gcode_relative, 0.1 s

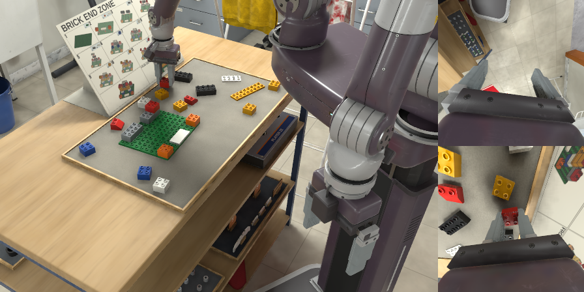R 203 -653 39, 1 0 -100, 75 -67 0, 30. L 317 264 259, 0 0 -100, 0 100 0, 94. Base. Camera 713 592 832, -39 -68 -62, -87 49 1

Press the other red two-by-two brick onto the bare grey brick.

T1 G91 G1 X13.0 Y12.5 Z12.0 A-0.1 B0.0 C3.5 S20.5
